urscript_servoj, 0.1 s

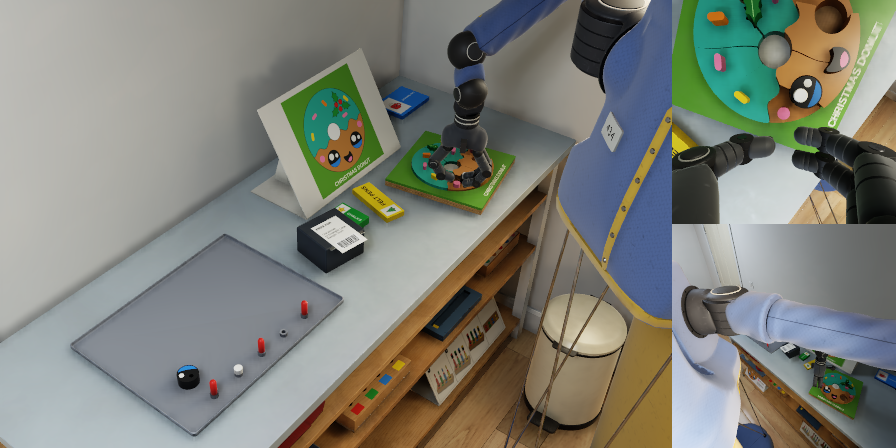R joints 90 121 -126 134 -62 -26 -60, 165 -618 68, -1 -3 -100, -92 39 -1, 20, tips 0 -22 159, 15 21 160, -15 20 160. Torso joints 855. Camera 852 949 1276, -18 -76 -63, -98 22 1
servoj([1.5664, 2.1126, -2.2020, 2.3310, -1.0902, -0.4539, -1.0520])
rq_move(222)
set_thumb([0.000, -0.022, 0.159])
set_index([0.015, 0.021, 0.160])
set_middle([-0.015, 0.020, 0.160])
set_torso([0.855])

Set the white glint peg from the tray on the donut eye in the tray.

servoj([1.5632, 1.9868, -2.1924, 2.3940, -1.1297, -0.4634, -0.8673])
rq_move(221)
set_thumb([0.000, -0.022, 0.158])
set_middle([-0.015, 0.021, 0.160])
set_torso([0.844])
